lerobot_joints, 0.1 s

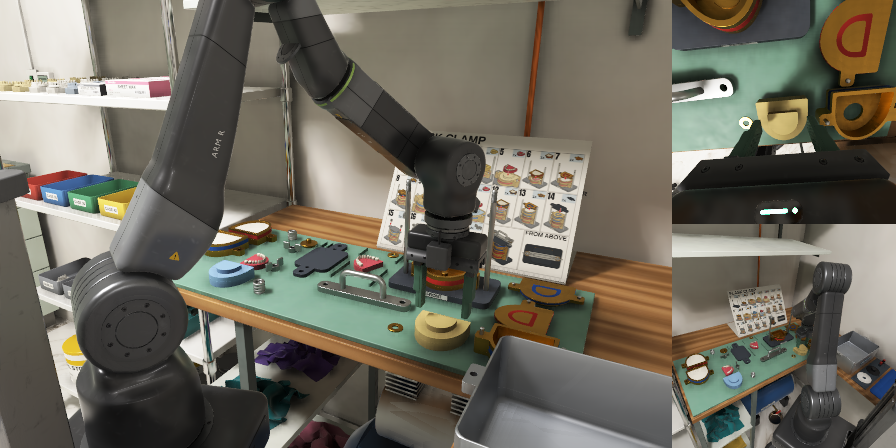R joints 48 33 95 0 52 -29, 311 -375 68, 0 0 -100, -33 -95 0, 64. Torso joints 482. Base. Camera -401 -358 448, 92 20 -33, 20 -98 -2
{"j1.pos": 47.9, "j2.pos": 32.7, "j3.pos": 94.8, "j4.pos": 0.0, "j5.pos": 52.4, "j6.pos": -28.8, "grip.pos": 58, "t1.pos": 482.4, "forward.pos": 0.0, "left.pos": 0.0, "turn_left.pos": 0.0}

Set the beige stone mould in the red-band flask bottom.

{"j1.pos": 47.7, "j2.pos": 34.3, "j3.pos": 95.6, "j4.pos": 0.1, "j5.pos": 50.1, "j6.pos": -29.6, "grip.pos": 58, "t1.pos": 482.3, "forward.pos": 0.0, "left.pos": 0.0, "turn_left.pos": 0.0}
